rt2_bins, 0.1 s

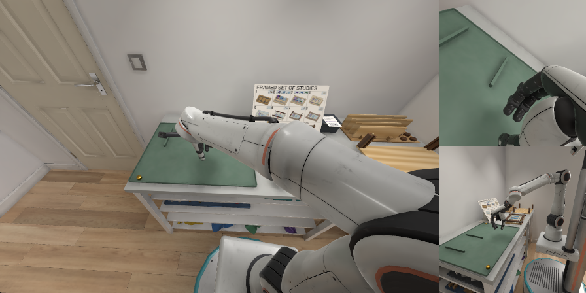R 468 311 104, 0 -2 -100, 100 7 0, 32, tips 21 40 177, 34 93 178, 9 93 178, -14 57 94, -30 55 85. Base. Camera 21 169 609, 70 10 -71, 15 -99 0

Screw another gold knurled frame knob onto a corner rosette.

0 120 149 128 128 128 151 195 128 128 128 128 128 128 128 128 128 128 128 128 128 128 128 128 128 128
